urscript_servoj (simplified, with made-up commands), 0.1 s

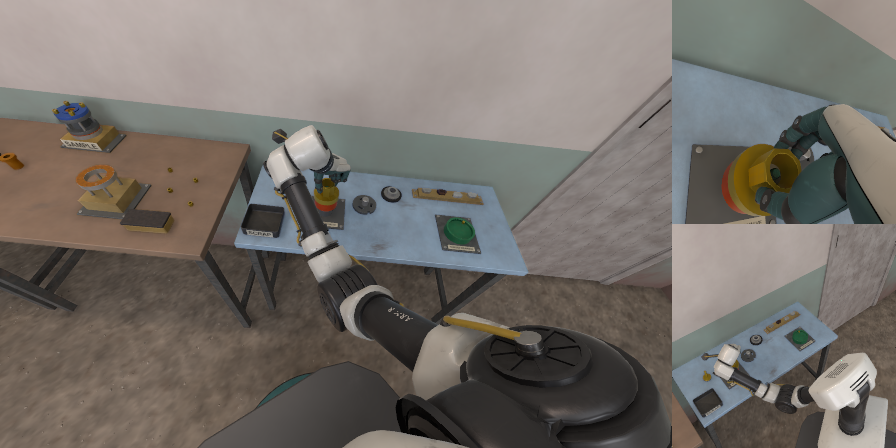R joints 43 0 80 -33 -95 56, 596 -325 126, -1 0 -100, 43 -90 -1, 36, tips 22 22 124, 23 74 125, 5 71 124, -9 40 59, -21 40 54. Torso joints 218. Base. Head -30 45. Camera 137 -43 656, 49 -35 -80, -49 -87 8
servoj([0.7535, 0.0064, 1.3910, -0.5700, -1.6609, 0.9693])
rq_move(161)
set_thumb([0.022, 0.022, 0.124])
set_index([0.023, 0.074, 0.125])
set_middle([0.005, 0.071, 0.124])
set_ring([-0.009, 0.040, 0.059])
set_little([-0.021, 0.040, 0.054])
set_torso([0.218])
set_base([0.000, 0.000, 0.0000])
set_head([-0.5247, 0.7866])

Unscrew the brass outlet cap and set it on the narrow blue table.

servoj([0.6802, 0.0723, 1.5444, -0.3421, -1.5641, 0.6278])
rq_move(207)
set_thumb([0.018, 0.063, 0.107])
set_index([0.021, 0.050, 0.119])
set_middle([0.005, 0.054, 0.118])
set_ring([-0.010, 0.041, 0.058])
set_little([-0.021, 0.041, 0.052])
set_base([0.000, 0.000, -0.0003])
